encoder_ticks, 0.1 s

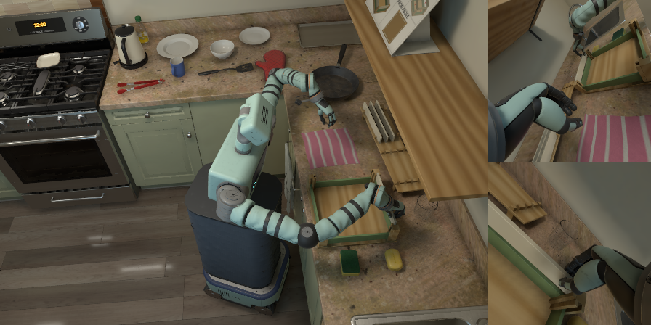R joints 91 29 -56 65 83 -80 54, 666 -8 1016, 3 2 -100, 92 39 4, 3, tips 13 31 104, 17 46 105, 4 46 106. L joints -23 87 71 139 128 -88 50, 325 315 1127, 14 -5 -99, -92 37 -15, 15, tips 13 -26 104, 18 -53 105, 4 -53 106. Torso joints 221. Base. Camera 508 -1023 2421, -27 60 -76, 94 34 -7
3080,2381,1410,2791,2990,1136,2665,3,13,31,104,17,46,105,4,46,106,1782,3033,2856,3631,3507,1049,2616,15,13,-26,104,18,-53,105,4,-53,106,221,0,0,2048

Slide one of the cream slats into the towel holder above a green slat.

3076,2378,1409,2790,2984,1141,2664,0,15,51,96,17,33,100,4,38,102,1782,3032,2856,3631,3507,1049,2615,15,13,-26,104,18,-53,106,4,-53,106,221,0,0,2048
